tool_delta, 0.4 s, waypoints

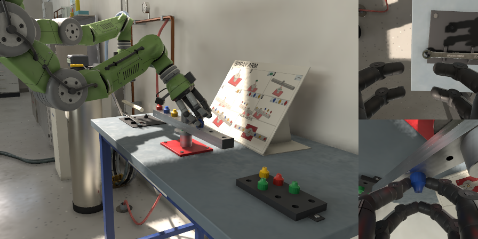R 74 213 904, 62 77 -18, 28 0 96, 15, tips 19 -15 145, 18 16 146, -18 5 141, -18 -5 141. L -243 171 1424, 0 100 -1, 50 -1 -87, 35, tips 19 25 130, 18 -25 131, -18 -25 130, -18 25 130. Base. Camera 328, 0 23 97, 100 -1 0

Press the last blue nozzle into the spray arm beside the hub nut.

R500499500500500499504t500497500i500503500m500501500r500499500 L499500500500500500499t500501501i500501500m500500500r500499500 B500500500
